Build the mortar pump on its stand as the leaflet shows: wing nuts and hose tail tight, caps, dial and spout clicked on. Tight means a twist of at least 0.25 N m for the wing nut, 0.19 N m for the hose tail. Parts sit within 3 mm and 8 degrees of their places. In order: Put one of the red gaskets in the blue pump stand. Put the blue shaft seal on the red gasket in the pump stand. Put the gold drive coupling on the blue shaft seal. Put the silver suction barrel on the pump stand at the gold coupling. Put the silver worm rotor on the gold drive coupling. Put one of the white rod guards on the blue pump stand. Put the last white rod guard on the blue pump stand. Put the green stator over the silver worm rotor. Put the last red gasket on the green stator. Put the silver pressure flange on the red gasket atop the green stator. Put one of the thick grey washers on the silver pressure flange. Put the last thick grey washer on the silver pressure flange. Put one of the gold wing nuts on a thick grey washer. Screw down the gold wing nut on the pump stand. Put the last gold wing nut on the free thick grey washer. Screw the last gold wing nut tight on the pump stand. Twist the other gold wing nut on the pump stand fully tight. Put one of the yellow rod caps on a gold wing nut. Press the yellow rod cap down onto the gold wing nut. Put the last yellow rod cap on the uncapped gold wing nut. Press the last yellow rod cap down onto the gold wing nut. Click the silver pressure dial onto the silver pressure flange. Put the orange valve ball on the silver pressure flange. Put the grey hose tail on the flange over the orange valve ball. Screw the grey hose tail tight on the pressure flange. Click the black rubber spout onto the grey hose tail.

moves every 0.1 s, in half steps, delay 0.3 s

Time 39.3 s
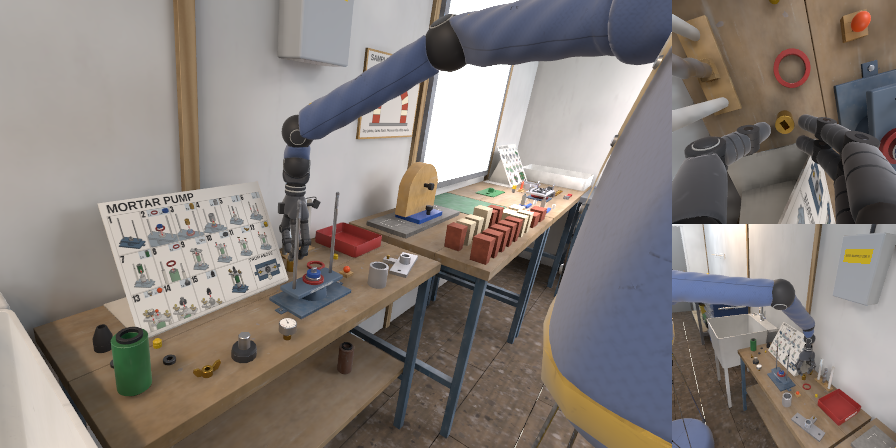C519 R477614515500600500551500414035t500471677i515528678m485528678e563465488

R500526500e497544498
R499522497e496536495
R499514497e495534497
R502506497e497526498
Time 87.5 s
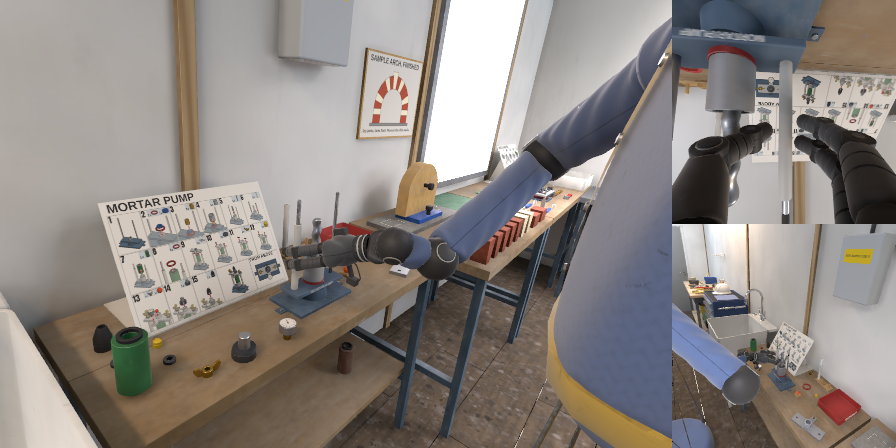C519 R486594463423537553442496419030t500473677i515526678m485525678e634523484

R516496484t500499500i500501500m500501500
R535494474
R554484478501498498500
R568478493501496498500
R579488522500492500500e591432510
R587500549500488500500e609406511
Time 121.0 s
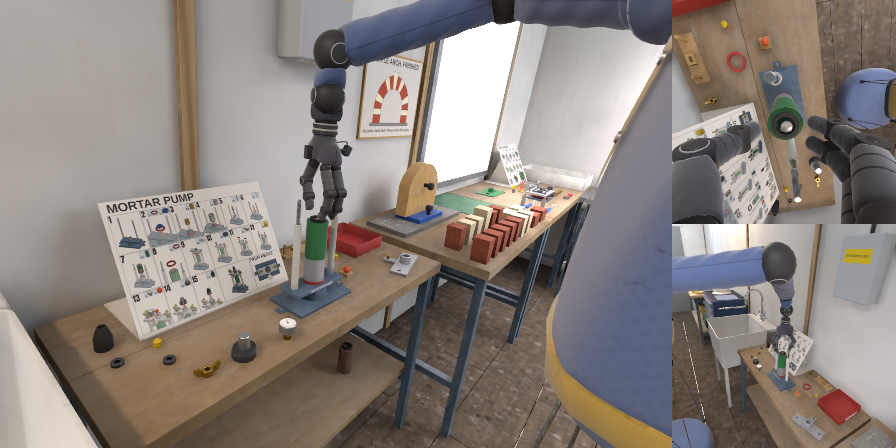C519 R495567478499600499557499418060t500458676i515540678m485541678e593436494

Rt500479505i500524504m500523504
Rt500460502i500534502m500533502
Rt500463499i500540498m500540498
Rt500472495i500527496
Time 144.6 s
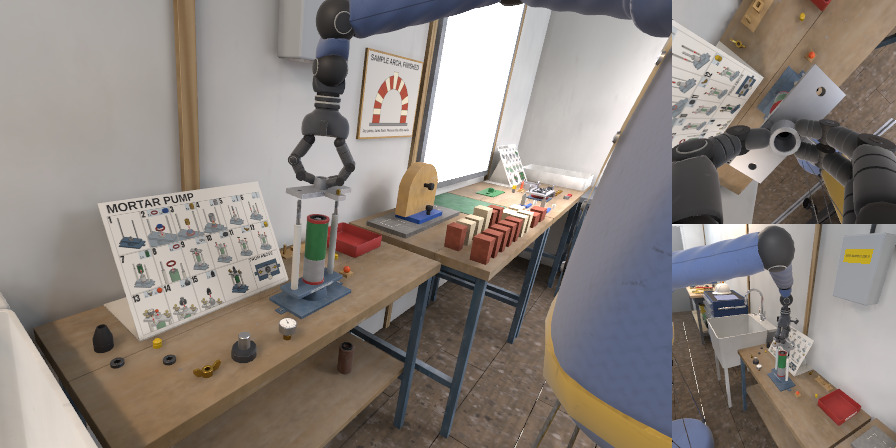C519 R495552477500600500600500492025t500474658i515522660m485523660e595426492

hold
R500496496
hold
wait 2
R499494497502498497500
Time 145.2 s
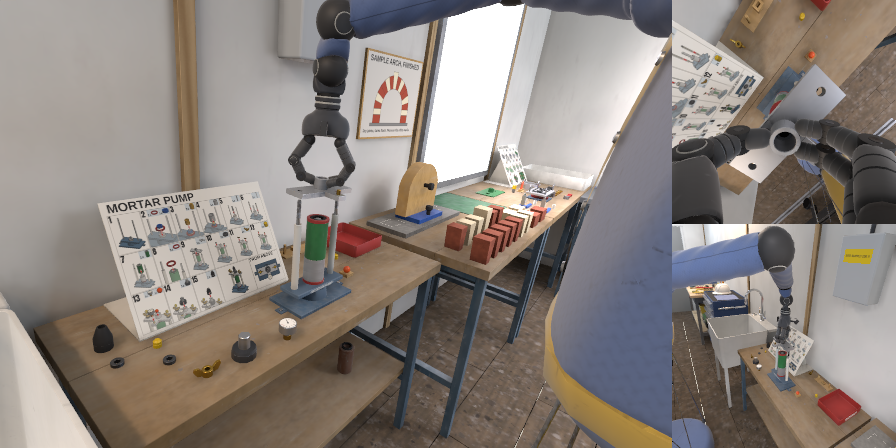C519 R496552477500600500600500491025t500474658i515522660m485523660e595426492

R497494498502496492500
R497498498500496491500
R498502496501498494500
R501502498
R501502498
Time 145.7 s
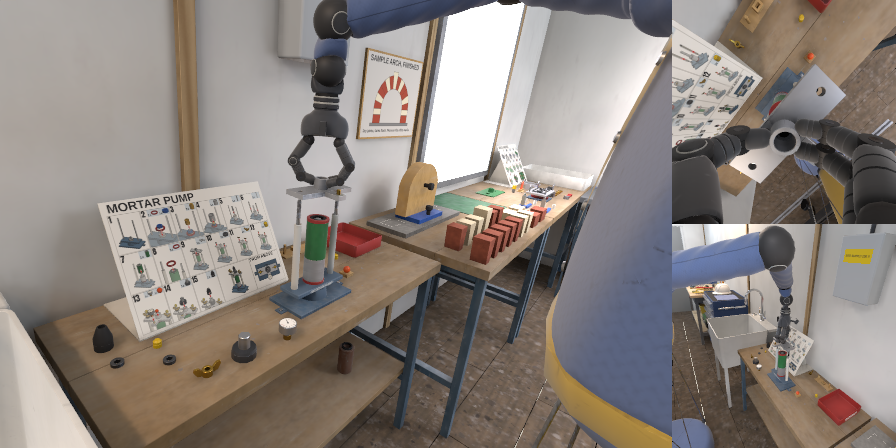C519 R495552477503600501600497493025t500474658i515522660m485522660e592426491

R502504497
R500504496
R499504497
R499502497
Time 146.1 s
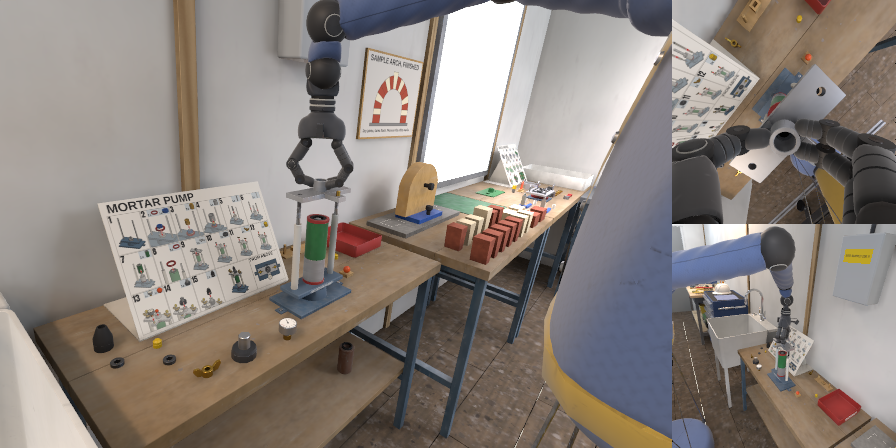C519 R495554478505600501600495494025t500474658i515522660m485522660e590426491

R500500496
R500498496
hold
hold
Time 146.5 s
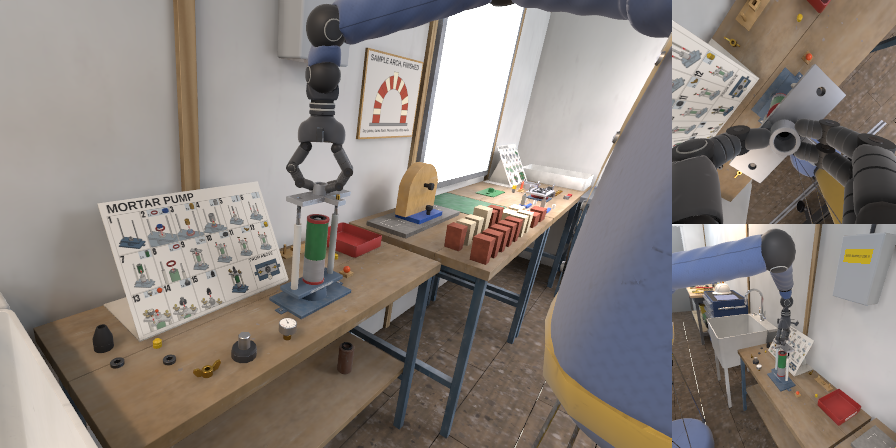C519 R495556478505600501600495494025t500474658i515522660m485522660e589427491

hold
R499514497
R499532497t500510497m500488493
R502540497
R501534498e494520503
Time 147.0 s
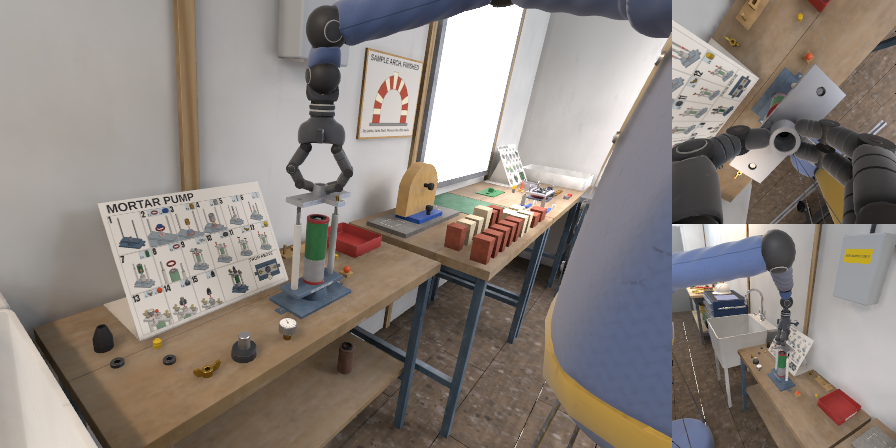C519 R495556478505600501600495494025t500474658i515522660m485522660e589428491

R502524497e495514502
R500512496
hold
hold
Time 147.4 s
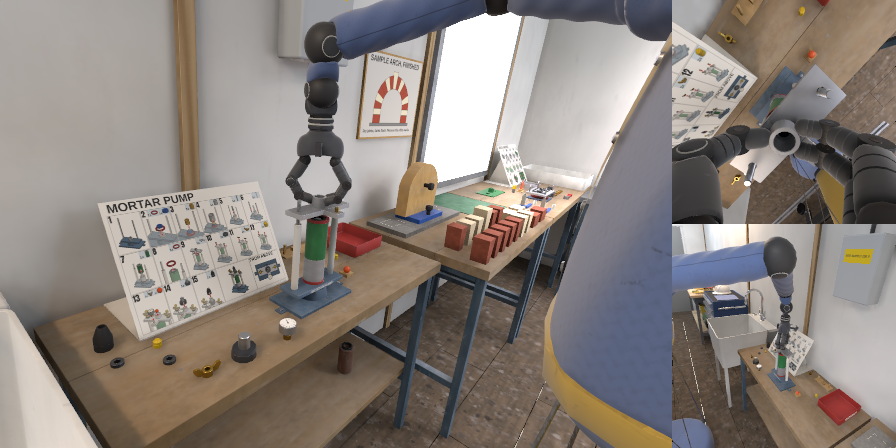C519 R495565478505600501600495494025t500474659i515521660m485522660e587432492

hold
R499498497
R499502497
R500504496
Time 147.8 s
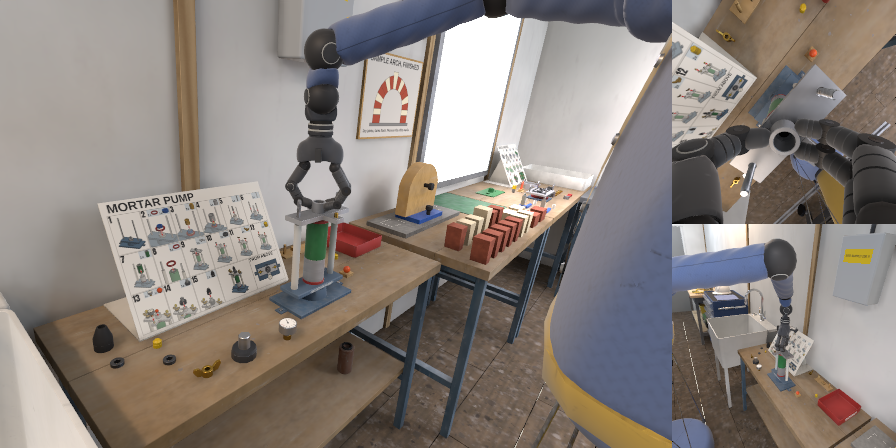C519 R495567477505600501600495494025t500474659i515521660m485522660e586433492

R502502497
R501494498
hold
hold
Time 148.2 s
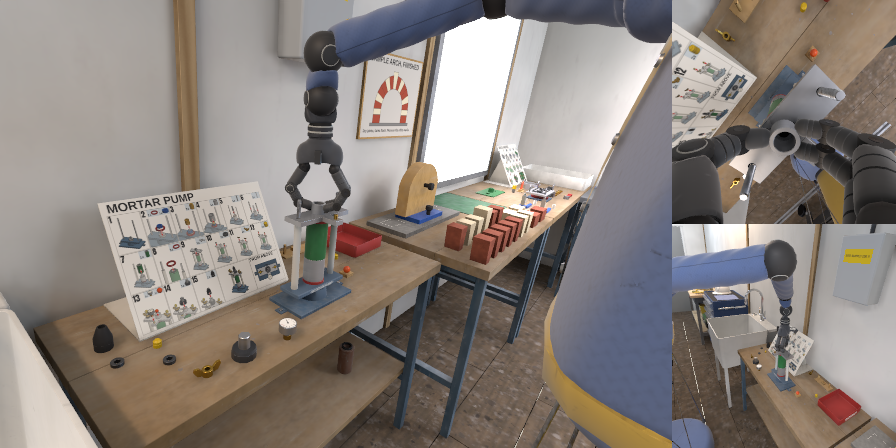C519 R495568477505600501600495494025t500474659i515521660m485522660e586434492

hold
hold
hold
R500498496t500508497i500492497m500490495
Rt500503499i500497499m500496498
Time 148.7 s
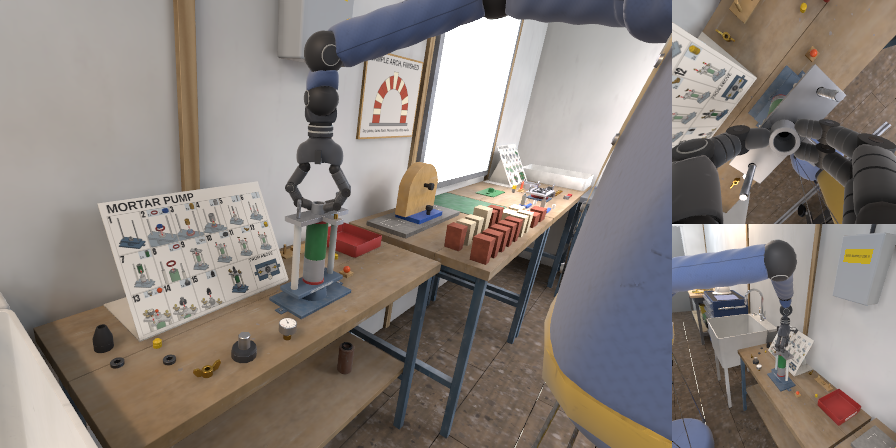C519 R495568478505600501600495494025t500474659i515521660m485522660e586434492

Rt500499500i500501500m500501500
Rt500498500i500502500m500502500
Rt500497500i500503500m500503500
Rt500496500i500504499m500504499
Rt500494500i500508500m500507500
Rt500497500m500505500
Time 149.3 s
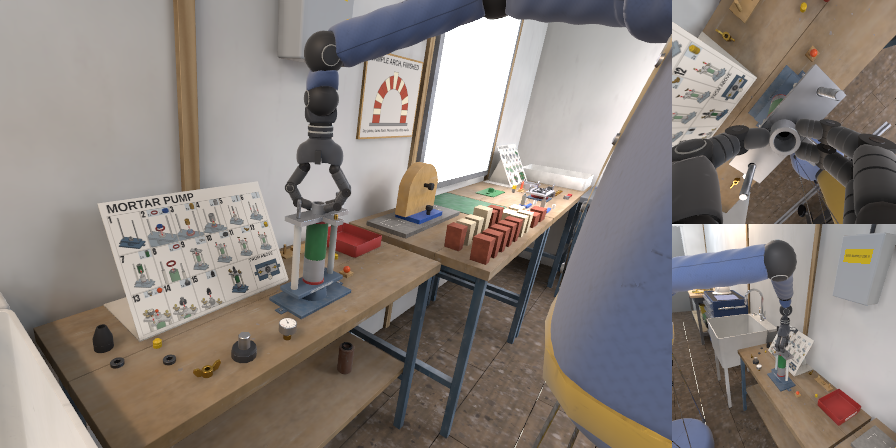C519 R495568477505600501600495494028t500473659i515522660m485524660e586434492

Ri500504500
hold
hold
hold
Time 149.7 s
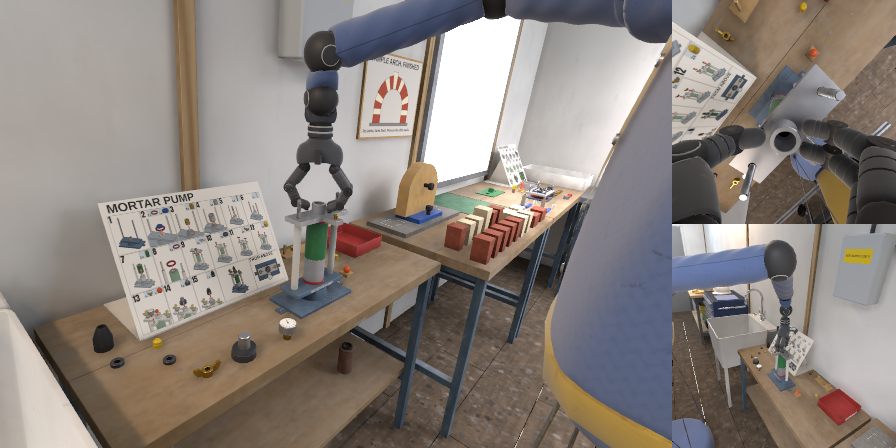C519 R495568477505600501600495494041t500467659i515530660m485530660e586434492

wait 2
R501476498
R499452497
R497424494
R491408483
R469412462500500500500e484452484
R447440435
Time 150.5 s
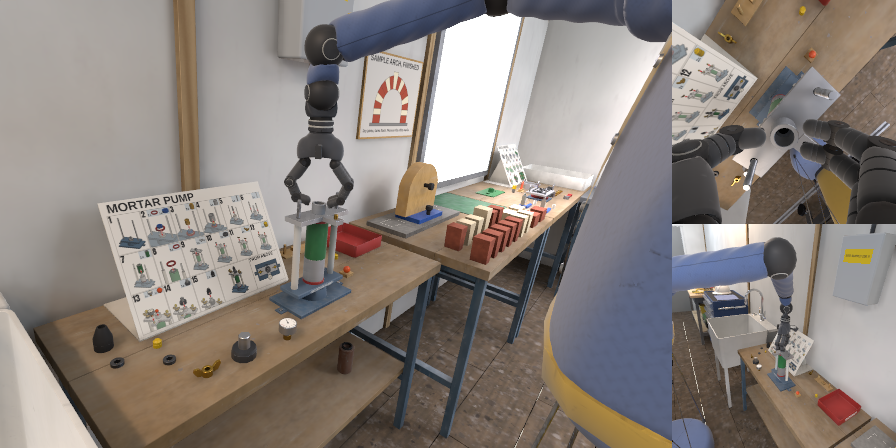C519 R495564478505600501600495494041t500467659i515531660m485531660e588431492

R430488421500502500500
R425532418
R429558418499502502500e410540481
R432562418e412542477
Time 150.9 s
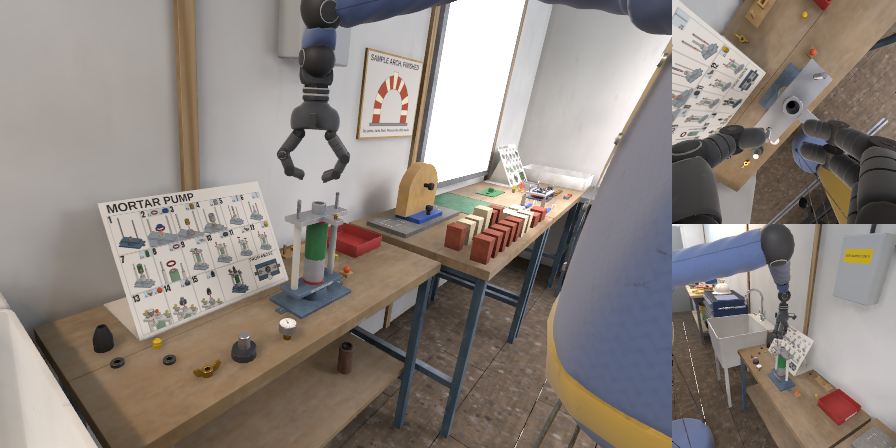C519 R489547470504600501600496494041t500467659i515531660m485531660e584422489

R434564419498502503500e414544474
R432564418e413552471
R430564417500502504500e411554466
R431564419
